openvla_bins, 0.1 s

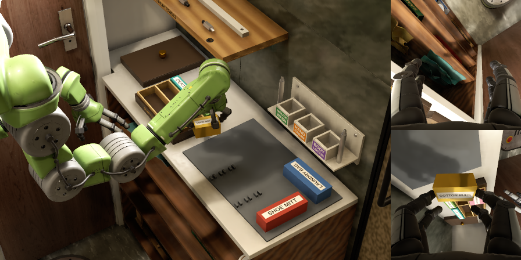R 27 -40 1869, -8 37 93, -97 18 -16, 71, tips 18 -44 147, 18 43 147, -18 39 147, -18 -37 147. L -288 5 2040, 33 55 76, -93 5 37, 126, tips 18 74 147, 18 -74 147, -18 -74 147, -18 74 147. Base. Camera 2152, -1 -74 -68

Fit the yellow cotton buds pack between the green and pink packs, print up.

126 121 134 129 149 147 113 128 128 128 128 128 128 128 128 128 128 128 128 128 128 128 128 128 128 255 128 128 128 128 128 128 128 128 128 128 128 128 128 128 128
